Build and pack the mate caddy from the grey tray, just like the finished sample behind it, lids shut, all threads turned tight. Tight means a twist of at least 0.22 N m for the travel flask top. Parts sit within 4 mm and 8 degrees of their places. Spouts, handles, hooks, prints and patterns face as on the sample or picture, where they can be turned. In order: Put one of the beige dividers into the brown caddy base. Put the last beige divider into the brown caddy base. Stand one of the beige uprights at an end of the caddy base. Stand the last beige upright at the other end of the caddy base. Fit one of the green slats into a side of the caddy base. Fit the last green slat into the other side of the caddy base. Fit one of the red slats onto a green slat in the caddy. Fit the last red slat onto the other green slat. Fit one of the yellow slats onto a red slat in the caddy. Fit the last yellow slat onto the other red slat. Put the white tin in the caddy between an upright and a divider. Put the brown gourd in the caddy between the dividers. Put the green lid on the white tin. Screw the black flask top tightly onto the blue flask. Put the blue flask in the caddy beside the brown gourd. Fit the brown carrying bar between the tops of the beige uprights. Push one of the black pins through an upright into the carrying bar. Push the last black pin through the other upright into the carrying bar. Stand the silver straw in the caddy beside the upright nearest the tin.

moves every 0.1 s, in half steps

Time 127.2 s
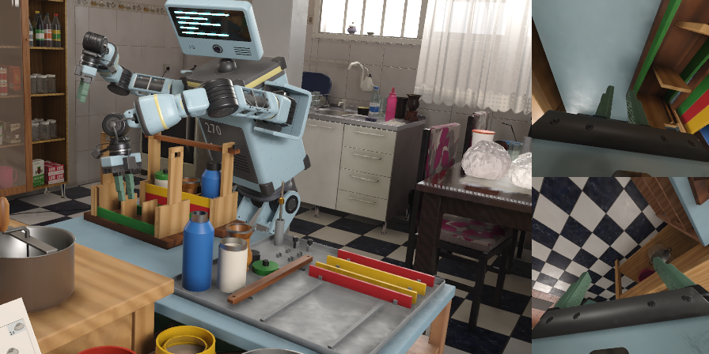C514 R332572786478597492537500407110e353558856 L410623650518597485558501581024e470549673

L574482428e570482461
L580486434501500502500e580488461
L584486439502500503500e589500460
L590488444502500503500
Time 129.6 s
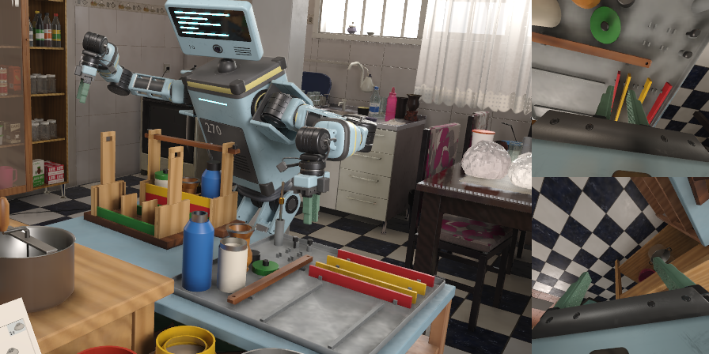C514 R332572786478597492537500407110e353558856 L539620613505600495557502582024e577570682

L607512506e531528537
L606516508501500502500e530528540
L606518511501500502500e528524539
L605522517502500503500e524524537
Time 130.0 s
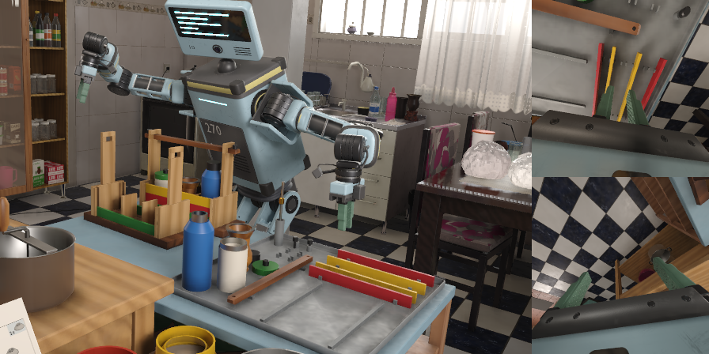C514 R332572786478597492537500407110e353558856 L565624615502600497557501582024e583576690

L603526518
L600534520503500500500
L595540524503500500500
L582550526502498503500
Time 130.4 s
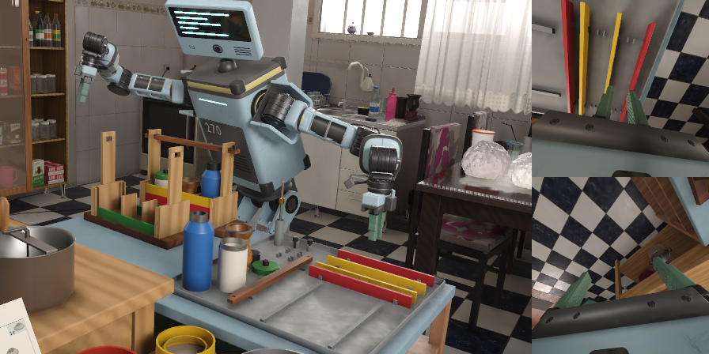C514 R332572786478597492537500407110e353558856 L583631620500600499557501582024e587579697

L564558526e508524521
L540558518501500502500
L518550512
L506528505
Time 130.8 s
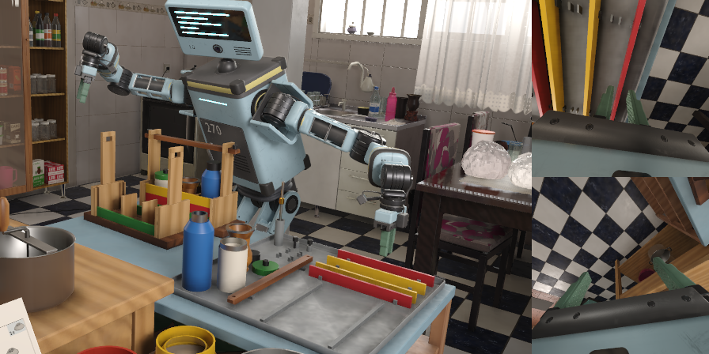C514 R332572786478597492537500407110e353558856 L593644624498600500557501582024e588583701

hold
hold
L499512498
L497526500
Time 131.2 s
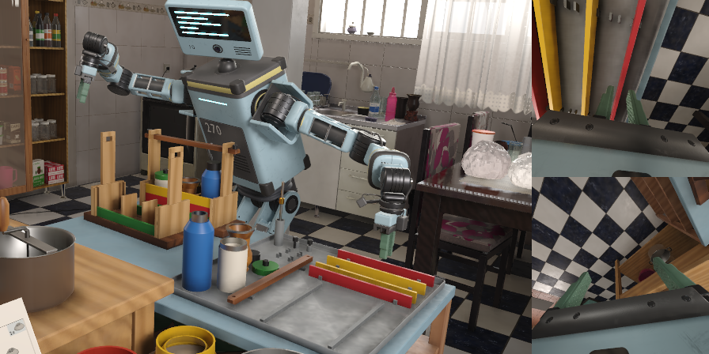C514 R332572786478597492537500407110e353558856 L593646624498600500557501582024e588583701

L497536500
L498542501
L500538500
L500526500
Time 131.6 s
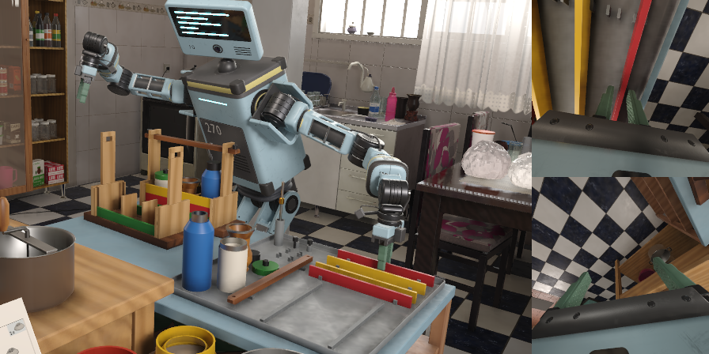C514 R332572786478597492537500407110e353558856 L593654624498600500557501582024e587585700

L500512500
L500504500
hold
hold
L500500500502500499476
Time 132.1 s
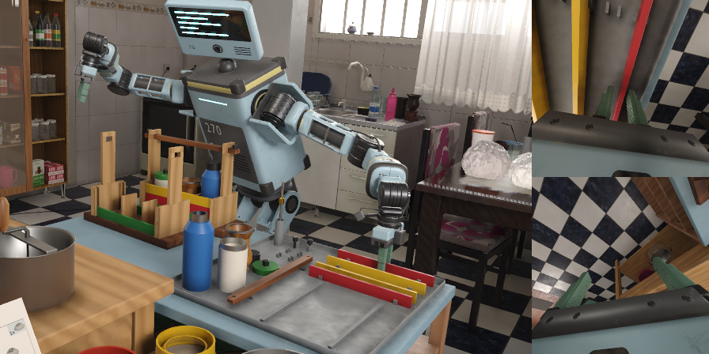C514 R332572786478597492537500407110e353558856 L593655624498600500557501582023e587586700

hold
hold
hold
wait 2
L500484500
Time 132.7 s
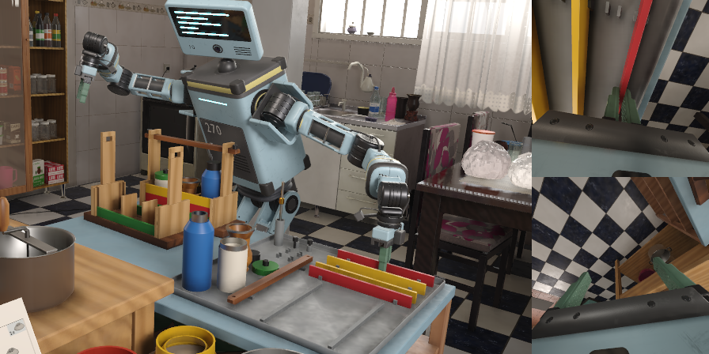C514 R332572786478597492537500407110e353558856 L593655624499600500557500582007e587585699

L499468498500502500500
L497454500500506500500
L496444501500514500500e507490507
L491438504500524500500e508492511
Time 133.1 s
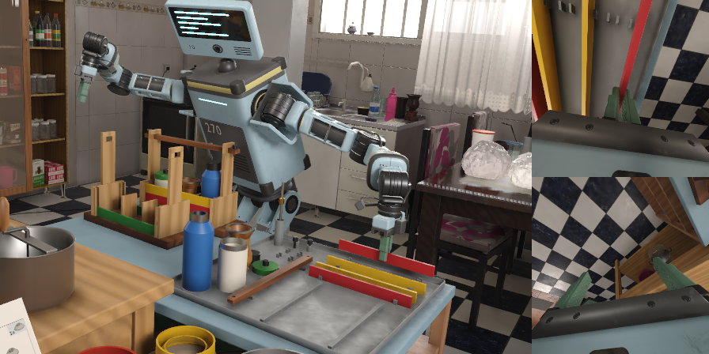C514 R332572786478597492537500407110e353558856 L592645624499600500561501579007e588583701

L483436507498532501500
L475440513498536501500
L467444516500538503500
L459448519501538502500
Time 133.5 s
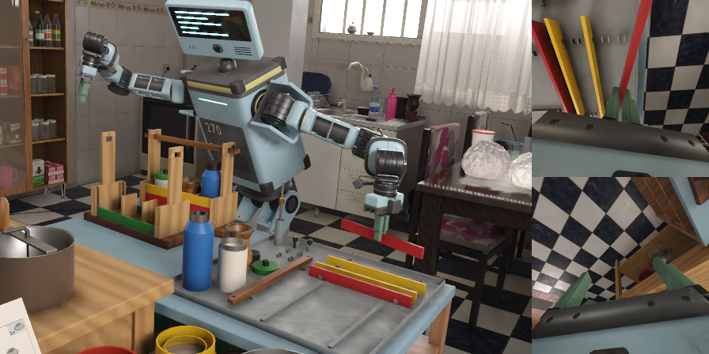C514 R332572786478597492537500407110e353558856 L588634626498600499577502563007e591581704

L455452519501536502500
L452456522500536503500e506498513
L450460523500538503500e504502509
L450462523500538503500e507482507
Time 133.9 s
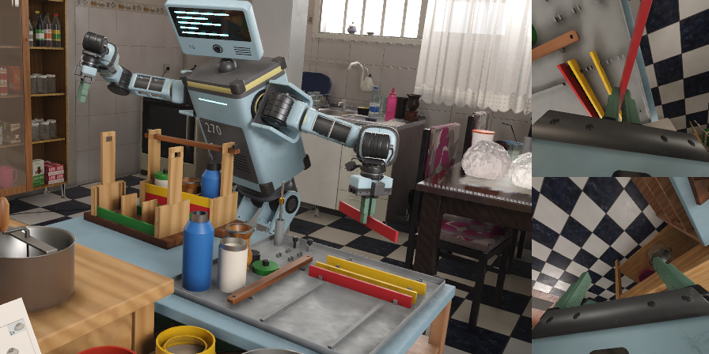C514 R332572786478597492537501407110e353558856 L577622631497600499594504535007e592580707

L447464522500536503500e511464509
L444468525501536502500e509466506
L444470525501538502500e506476501
L443470523500538503500e503474500
